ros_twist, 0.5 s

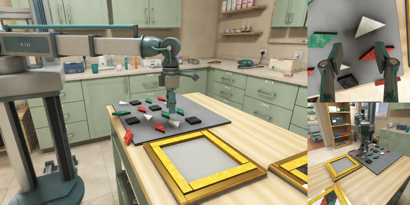R 487 623 84, 1 0 -100, 96 -29 1, 50. Base. Camera 1094 316 346, -88 34 -33, 37 93 -3

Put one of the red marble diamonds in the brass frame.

twist: {linear: {x: -0.230, y: 0.068, z: 0.001}, angular: {x: 0.01, y: 0.01, z: -0.57}}
gripper: {position: 0.050}
cmd_vel: {linear: {x: 0.000, y: 0.000}, angular: {z: 0.000}}
